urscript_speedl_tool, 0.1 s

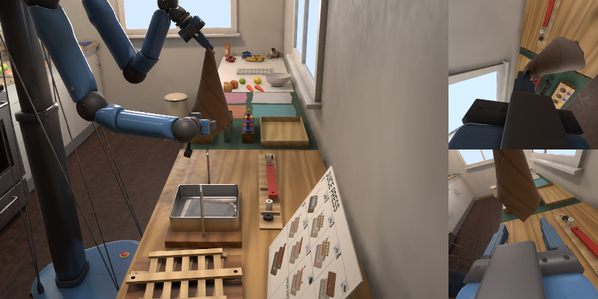R -88 481 1348, 19 26 95, 98 0 -20, 70. L -63 247 1565, 67 75 -1, -75 66 4, 2. Base. Camera 709, -1 40 92, 100 3 0

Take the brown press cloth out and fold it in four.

speedl(in_tool([0.000, 0.000, 0.000, 0.00, 0.00, 0.00]), a=5) # right
rq_move(66) # right
speedl(in_tool([-0.003, 0.002, 0.014, -0.15, -0.20, 0.40]), a=5) # left
rq_move(255) # left
set_base([0.000, 0.000, 0.00])
